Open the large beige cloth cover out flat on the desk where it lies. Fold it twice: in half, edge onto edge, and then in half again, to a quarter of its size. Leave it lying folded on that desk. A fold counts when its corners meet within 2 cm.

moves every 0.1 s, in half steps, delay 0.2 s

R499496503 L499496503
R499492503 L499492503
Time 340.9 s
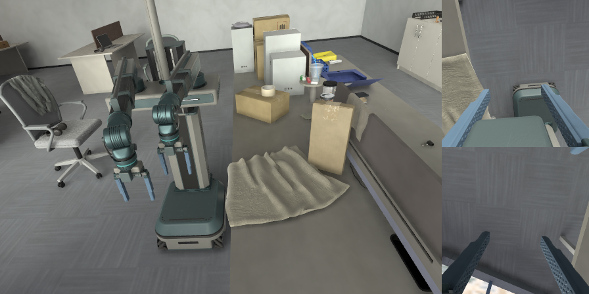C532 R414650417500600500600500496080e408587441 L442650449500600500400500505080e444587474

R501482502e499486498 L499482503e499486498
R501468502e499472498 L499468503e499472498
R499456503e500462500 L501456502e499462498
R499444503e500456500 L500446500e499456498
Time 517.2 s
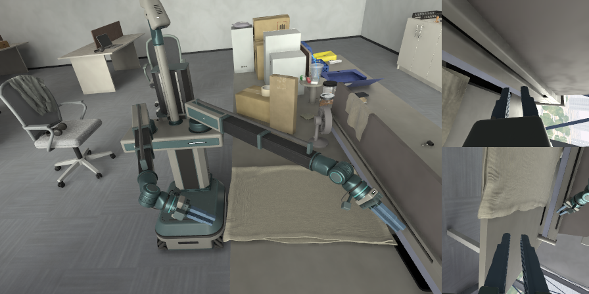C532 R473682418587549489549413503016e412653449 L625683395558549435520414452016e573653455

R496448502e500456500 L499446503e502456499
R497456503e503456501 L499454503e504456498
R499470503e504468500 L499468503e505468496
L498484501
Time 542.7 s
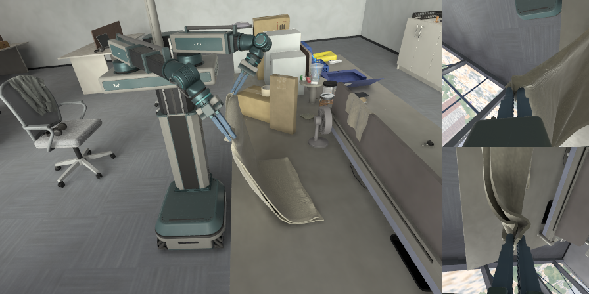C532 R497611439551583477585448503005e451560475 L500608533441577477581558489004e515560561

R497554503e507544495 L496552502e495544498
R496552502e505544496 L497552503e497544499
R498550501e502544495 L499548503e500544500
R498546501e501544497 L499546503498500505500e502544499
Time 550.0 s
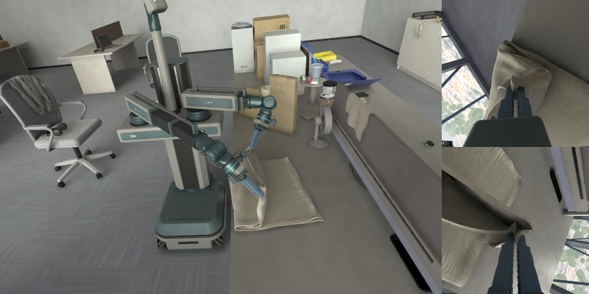C532 R520679438564568463542430442005e464636480 L518685534455578457569561539004e522636571

R498546501e502544499 L498548501e502544499
R498540501e498544501 L499542503e504544500
R498528501e496538502 L499530503e506538504
R498512501e498520501 L499514503e505520502
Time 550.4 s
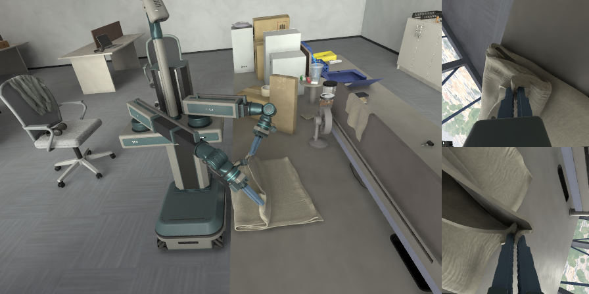C532 R520688438563568463542430442005e464646480 L517694534455578457569561539004e522646571

hold
hold
hold
hold
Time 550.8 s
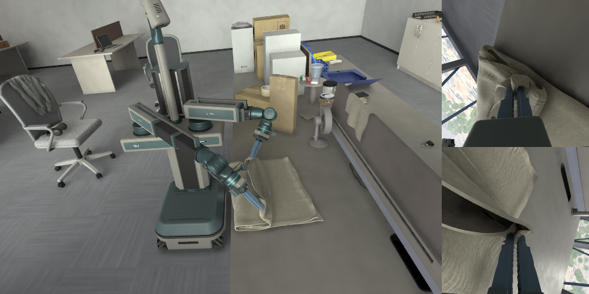C532 R519693438565567463541429443005e463651481 L517700535453577457568563539004e523651571

R511496500501504497500 L515494500498494501500
R526494500504508494500 L535490500494486501500
R543492499505510491500 L556484504489478500500
R552490499507512490500 L568480505485474500500
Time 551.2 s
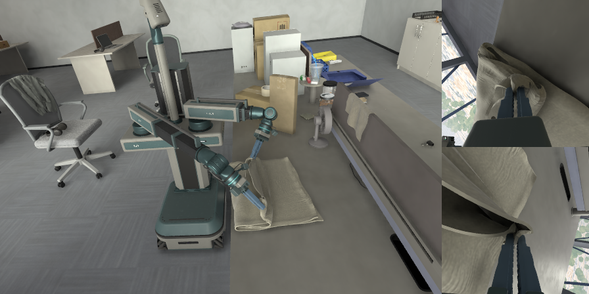C532 R520693438564567462540429442005e464651481 L519699534454577455567563539004e524651572

R558490498507514490500 L574480505487472499500
R560492498508514492500 L576486504490474498500
R560496498508514494500 L578498503499474492500
R561498499507512497500 L576510504506476489500
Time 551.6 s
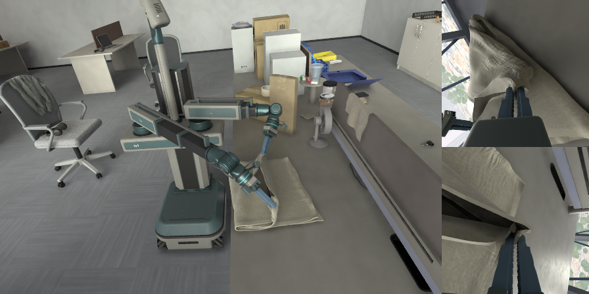C532 R533692437565565460529430435005e474651481 L535696535465571439558568545004e531651579

R556500499507510497500 L570516504510478487500
R550502500505510498500 L563516505510480487500
R537502499504508498500 L549512502509484490500
R529500501504504498500 L534506503508488492500
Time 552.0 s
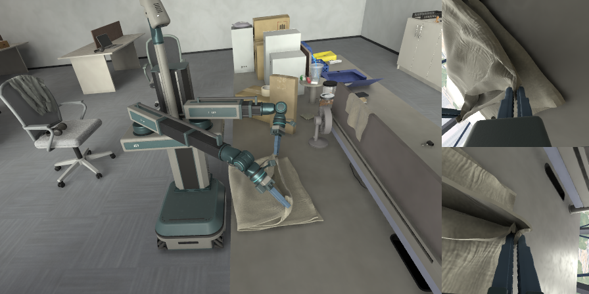C532 R546693437563566459522434428005e488651481 L551698536481575437554562557004e538651581

L516500502
R502496499502502499500 L505498502
hold
hold
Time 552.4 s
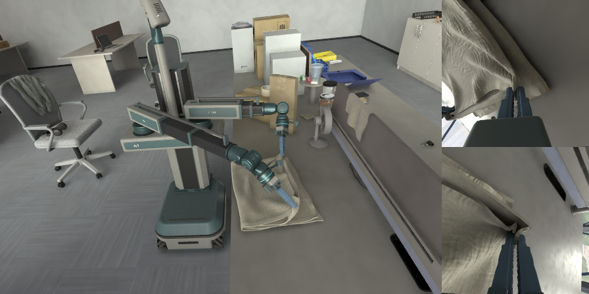C532 R551693437562567459520436426005e495651480 L558700536489578438553557563004e540651580

R498496501
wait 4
R502496504 L503498507502498499500
R503496507 L509500511504498498500
R505496511 L518504516505500498500
R506496515 L522504521506500499500
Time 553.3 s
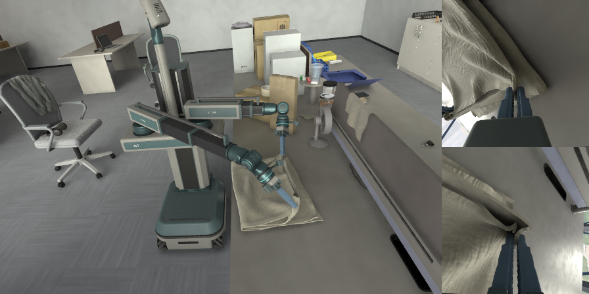C532 R552693437562567459520436426005e495651481 L558700536489578439553557563005e540651580

R507494516 L522504521506500499500
R506494515 L520504520506500499500
R504496509 L514504516505500498500
R503496507 L510502513505500498500
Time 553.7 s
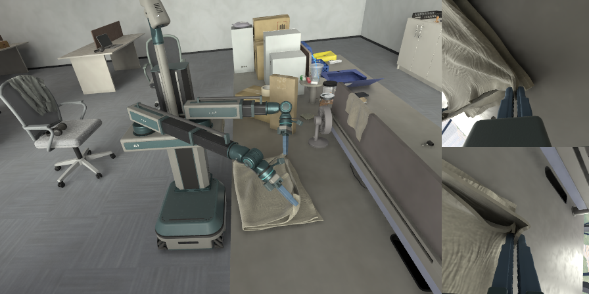C532 R553693440562567458520436426005e496651483 L563702540489581442553554565005e544651582

L506500508
hold
hold
hold
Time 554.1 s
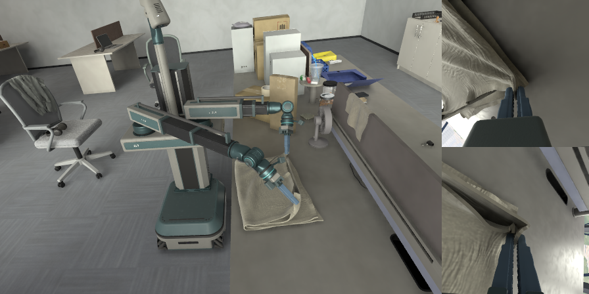C532 R554693442562567459520436426005e497651485 L565703542490582443553553566005e547651582

hold
R506500499499502503500
R515506500501502506500 L500498504
R527510501503502507500 L502500505
R529512502504502509500 L502500504504500498500
R525510502503502507500 L500500504
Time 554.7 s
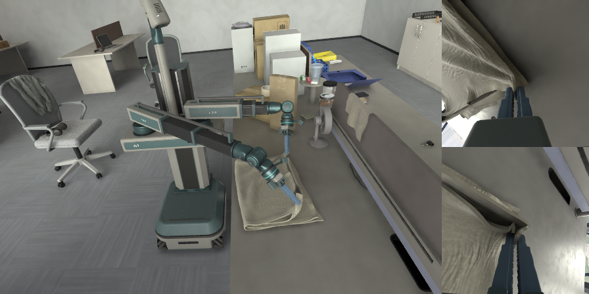C532 R557695442559569459522437425005e500651485 L565703542490582444553552566005e547651582

R519506503502502505500
R510506507502500505500 L499500503504500498500
R505508511504500505500 L500500500
R501504508503500503500
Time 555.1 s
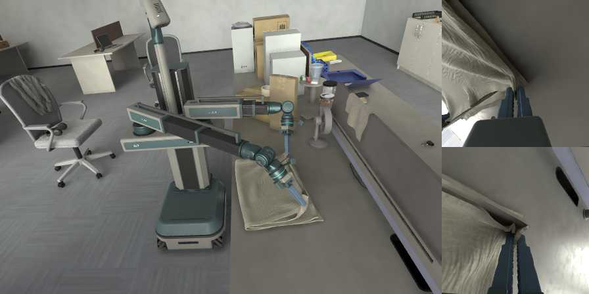C532 R562698443555574460525440424005e508651484 L566703542490583445554551567005e547651582

R500500504501500502500 L498498501
hold
R499496503
hold
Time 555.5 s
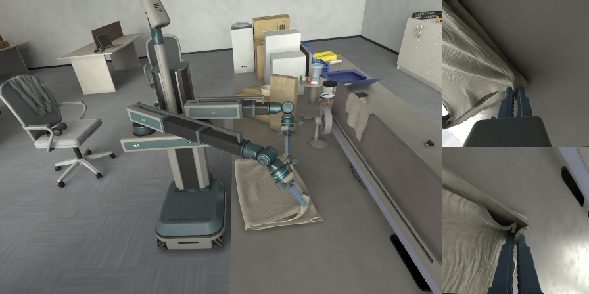C532 R562699444553576461526442423005e510651484 L566704542490583445554550568005e547651582

hold
hold
R500496500
hold
hold
hold
hold
L499496503502500499516
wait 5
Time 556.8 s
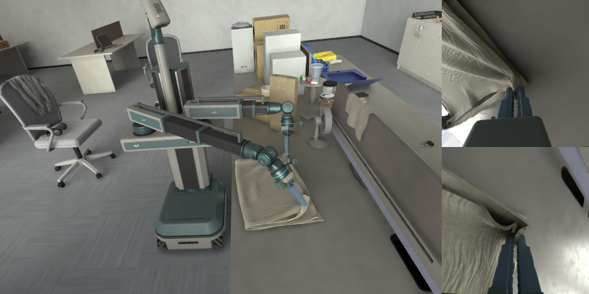C532 R562699444553575461526442423005e510651484 L566704542490583446554550567005e547651582

L498496501
hold
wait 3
L499496498
hold
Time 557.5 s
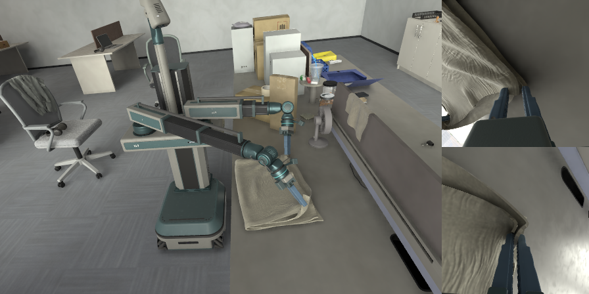C532 R562699444553575461526442423005e510651484 L566704542491584446554550568021e547651581

hold
hold
L501488506495500502500
L503482512488502503500
L508474518483506501500
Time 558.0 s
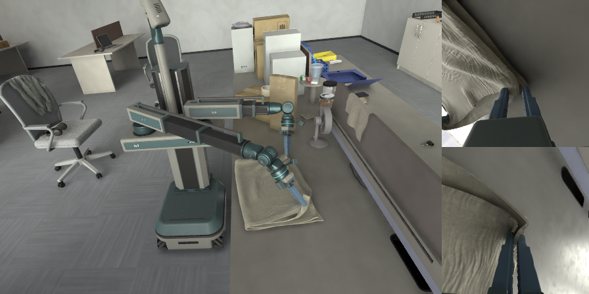C532 R562699444553575461526442423005e510651484 L566704542491584446554550568021e547651581

L509468520478510501503
L510466518478514501500
L507466512480516500500
L508468508480516500500
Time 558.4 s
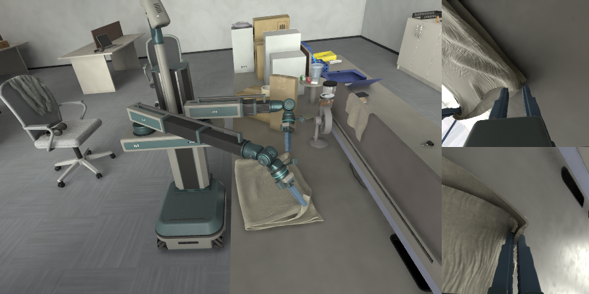C532 R562699444553575461526442423005e510651484 L567699545487577437556558559021e550651588

L506470508482514499500
L505476507486512497500
L504482505490508498500
L501488502
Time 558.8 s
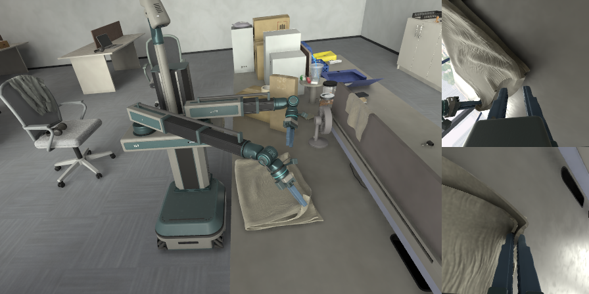C532 R563699444553575461526442423005e510651484 L569694547480567429562565544024e557651594

hold
hold
hold
R496496502504500498500 L502496475499506492503
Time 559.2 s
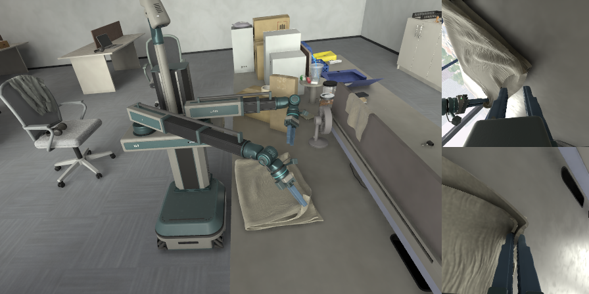C532 R563699444553575461526442423005e510651484 L570692548478564426564567538024e559651596

R493494503505498496500 L505496446496514486505
R488494503507496495500 L507496421494518481500
R488494503507496495500 L509496406491520475507
R486492504508496492500 L509496400492522473500
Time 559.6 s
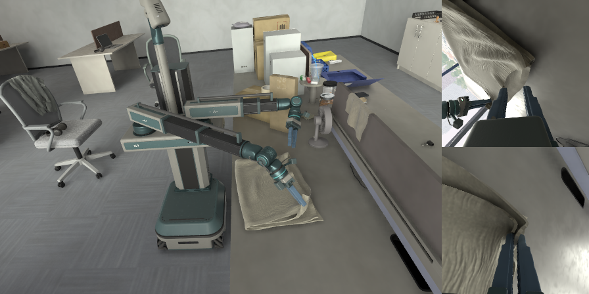C532 R562699444554575463526443422005e509651484 L571692542477564427569564534024e560651591

R487492506508498492500 L510496399492524473503
R487492506506498493500 L511494401491524474500
R489492505506496493500 L511494401491522474500
R487490506508496492500 L509494400491522474500
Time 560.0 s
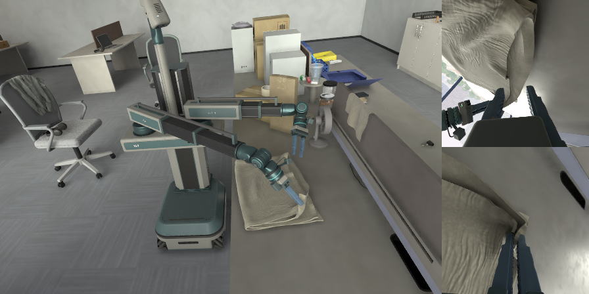C532 R559698445559574468525445420005e504651482 L573692521477564427584550518034e563651573

R486490504508496492500 L509496400492524473504
R489490505507496495500 L509498402494526476500
R489490505507498495500 L510498404496528480500
R489490505507498495500 L509500406496532482500
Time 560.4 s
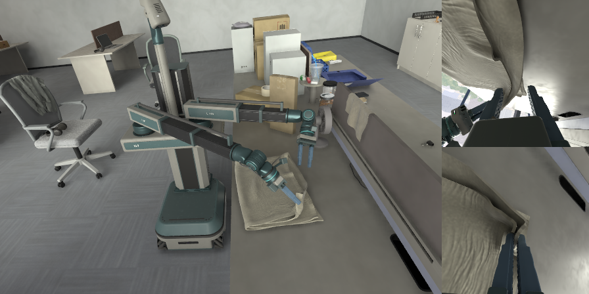C532 R557697445564572474525448418005e499651480 L576692496476565428595531497038e567651554

R491492504506498493500 L508502409498534486500
R491492504504496494500 L507500412497534488500
R491490504505496496500 L508500414498534490500
R491490504505498496500 L505500413498534490500
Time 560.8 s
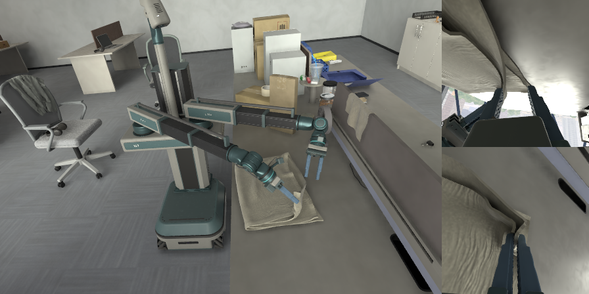C532 R555696446567571478524451416005e495651478 L578694475467567433594519473038e575651533

R491490504505498496500 L501502412497534488500
R493492503503498497500 L490510413501532487500
R495492502503500497500 L479518413506530484500
L472524421511526484500
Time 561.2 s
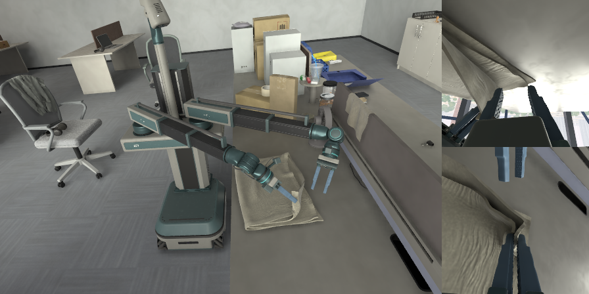C532 R553695447570569482524453415005e492651477 L579695456457570442585511449038e585651510

L468524433512522484500
L473518448510516487500
L479510463507512490500
L488504483505506496500
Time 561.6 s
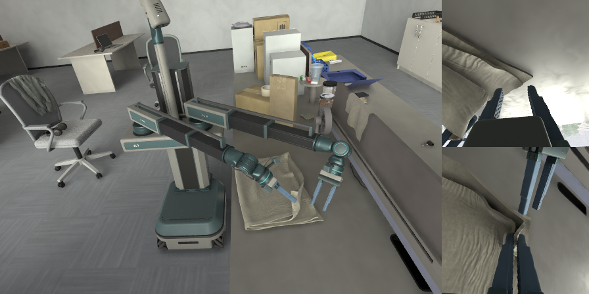C532 R553694447571569482524453415005e491651476 L574701439456579457575506434038e583651486

R499496503 L496498495
L499494503500500500500
L499494503
hold
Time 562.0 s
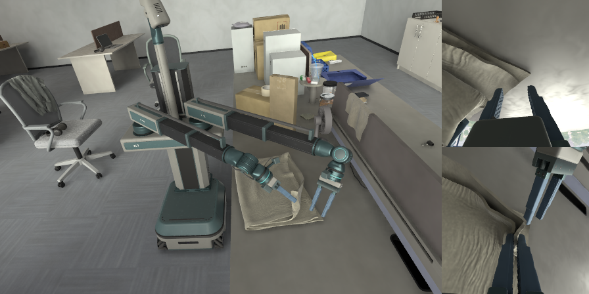C532 R553694447571569482524453415005e491651476 L572703435457582461573506432038e581651478

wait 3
L496500502503500497500
L496506502507500495500
L496510502512502493500
L496514502516502491500
L496512500516502491500
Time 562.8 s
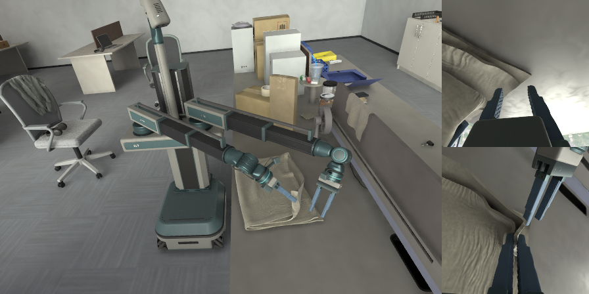C532 R553694447571569482524453415005e491651476 L572703435458583463573506432038e580651477

L498510501514502492500
L498506501512502493500
L497502499508500494500
L498498501
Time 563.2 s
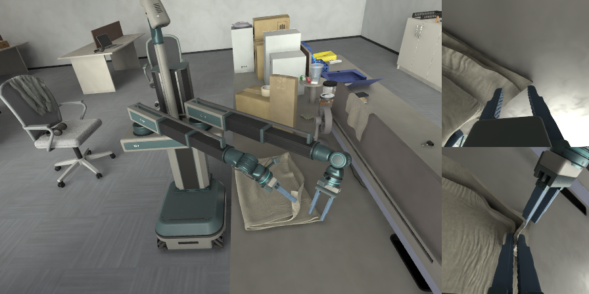C532 R553694447571568482524453415005e491651476 L571708435463589474572510432038e577651471

hold
hold
L499490503497500503500
L499488503496500506490
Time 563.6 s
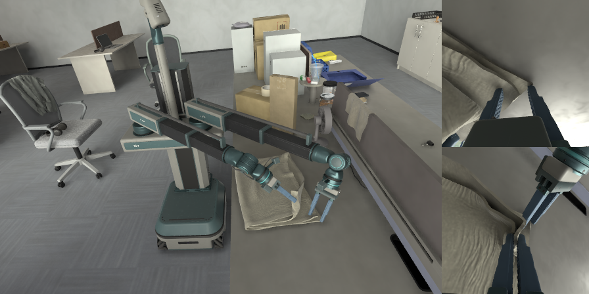C532 R553694447571568482524453415005e491651476 L571709435465591477572510432038e576651468

L497490503497500503490
L493492503498500501490
L492492506
L492494506500500500490
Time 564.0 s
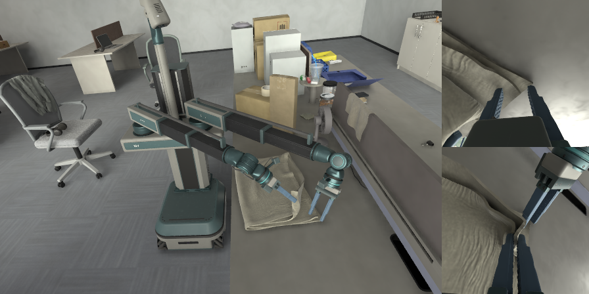C532 R553694447571568482524453415005e491651476 L571708435463590475572511432038e577651470

L494494507500500500490
L494494507500500500490
L494496507501500497490
L493496505501500497491
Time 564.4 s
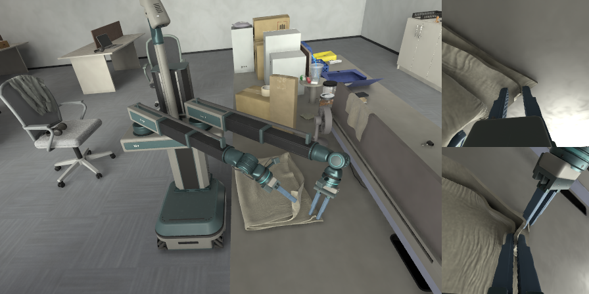C532 R553694447571568482524453415005e491651476 L570708436463589475572511432018e576651471

L493496505501500497491
L494496507501500497491
hold
L496494502502500499495
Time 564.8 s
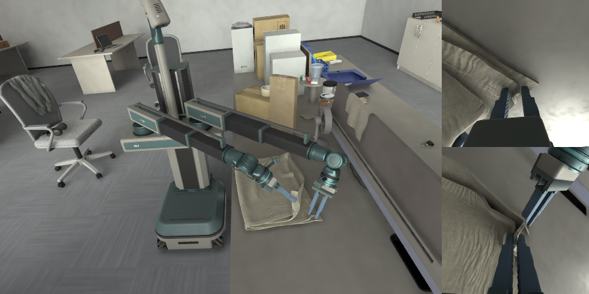C532 R553694447571568482524453415005e491651476 L569708437464590476572511432018e574651471

L498494501
hold
hold
hold
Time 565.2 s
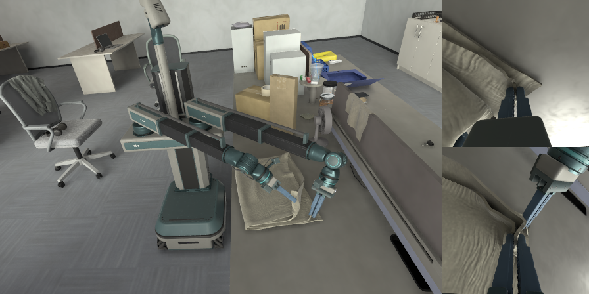C532 R553694447571568482524453415005e491651476 L568708438464590477572511432003e574651471

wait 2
L503492501498500501500
L508492499
L512492497498500501500
L515492495499500503500
L515492495
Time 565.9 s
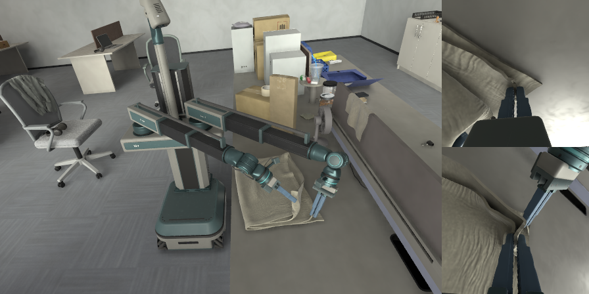C532 R553694447571568482524453415005e491651476 L570708437464590476572511432003e575651471

L515492495
L512494497
L508494499
hold
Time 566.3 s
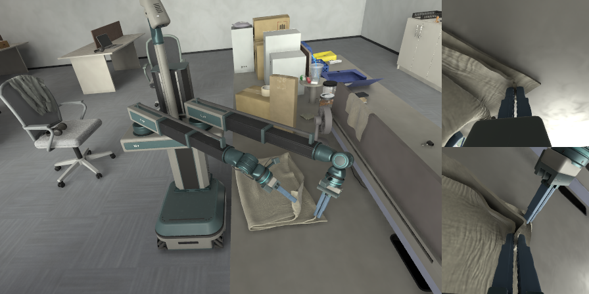C532 R553694447571568482524453415005e491651476 L573708436462589476572512432003e579651470

L500494500
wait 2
R504496505498500501500 L498488501492500501500
R510498507495502502500 L496482502486500504500
R514498511493504505500 L497476503484498507500
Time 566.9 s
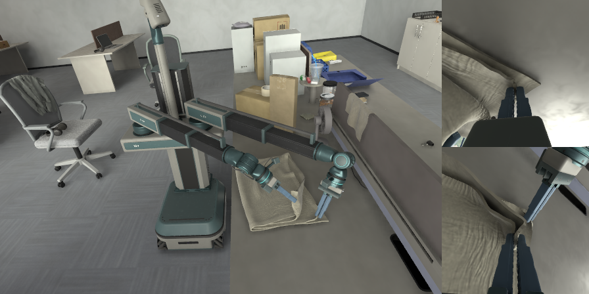C532 R553694447571568482524453415005e491651476 L574708436462589475572511432003e580651470

R517498514493504505500 L497470503480496509500
R520498515492504506500 L495466504478496510500
R521498513492504506500 L495464502476498510500
R519498513491504504500 L495466502479498511500
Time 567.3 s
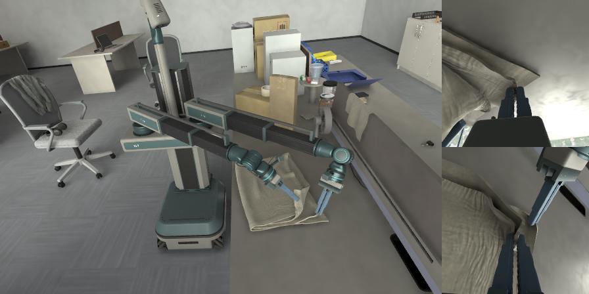C532 R556695449568570478524450417005e495651481 L574704436459584465573507432003e581651476

R516496512493504503500 L495466502481498511500
R513496510495504502500 L496470502484498507500
R510494509495502502500 L498476501489498505500
L498484501495498502500
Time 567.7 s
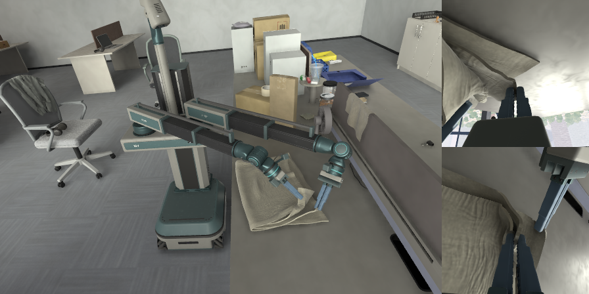C532 R561696451565570470523445419005e501651486 L573697436453573450573502432003e583651484

hold
hold
R498496501
hold
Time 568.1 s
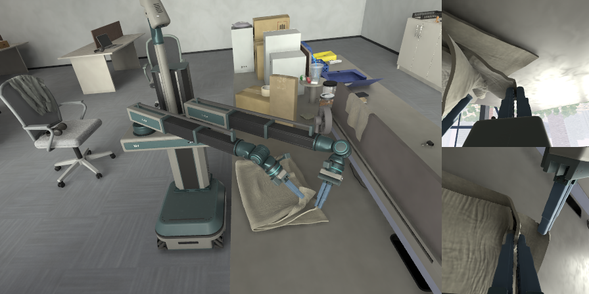C532 R562696452564570469523444420005e503651488 L573696436452570447574500433003e584651487

hold
R499506503e502510499 L498504501e500510500
R499522503e503526501 L498520501e500526500
R498536501e504538498 L498534501e500538500
R498540501e502544499 L499538503e501544502
R498532501e502536499 L499530503e501536502
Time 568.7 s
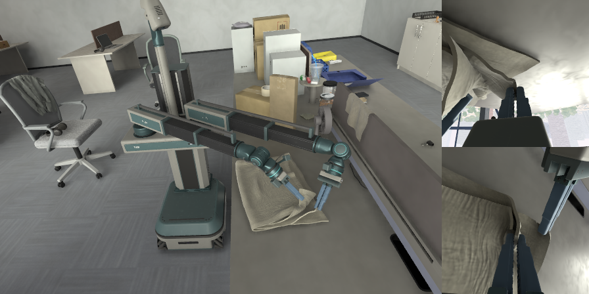C532 R562698452564570469523444420005e503654488 L572698436452570447574500433003e584654486

R498516501e502520499 L499514503e503520501
hold
hold
L502496499
